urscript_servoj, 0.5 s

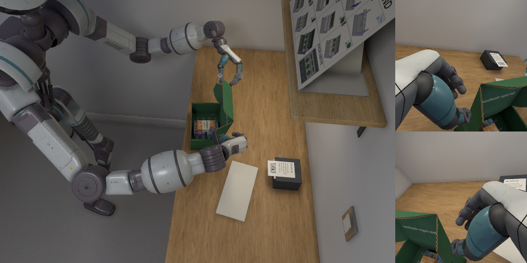R joints 66 25 -44 71 88 -63 22, 815 -4 1048, -37 68 -63, 92 37 -15, 30, tips 22 33 153, 30 83 155, 6 83 154. L joints 36 30 5 96 64 -80 32, 732 306 1054, -2 -77 -64, -98 -10 15, 30, tips 21 -33 153, 30 -83 154, 6 -83 155. Torso joints 547. Base. Camera 916 -831 2220, -16 56 -81, 96 28 0
servoj([1.1493, 0.4418, -0.7744, 1.2443, 1.5365, -1.1062, 0.3922]) # right
rq_move(191) # right
set_thumb([0.022, 0.033, 0.153]) # right
set_index([0.030, 0.083, 0.155]) # right
set_middle([0.006, 0.083, 0.154]) # right
servoj([0.6275, 0.5160, 0.0814, 1.6690, 1.1207, -1.3966, 0.5653]) # left
rq_move(192) # left
set_thumb([0.021, -0.033, 0.153]) # left
set_index([0.030, -0.083, 0.154]) # left
set_middle([0.006, -0.083, 0.155]) # left
set_torso([0.547])
set_base([0.000, 0.000, 0.0000])

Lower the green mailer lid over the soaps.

servoj([1.1657, 0.3753, -0.7827, 1.1987, 1.5579, -1.1395, 0.3417]) # right
rq_move(175) # right
set_thumb([0.022, 0.029, 0.153]) # right
set_index([0.030, 0.087, 0.155]) # right
set_middle([0.006, 0.087, 0.154]) # right
servoj([0.6428, 0.4778, 0.0433, 1.6732, 1.1229, -1.3852, 0.5597]) # left
rq_move(176) # left
set_thumb([0.021, -0.030, 0.153]) # left
set_index([0.030, -0.087, 0.154]) # left
set_middle([0.006, -0.087, 0.155]) # left
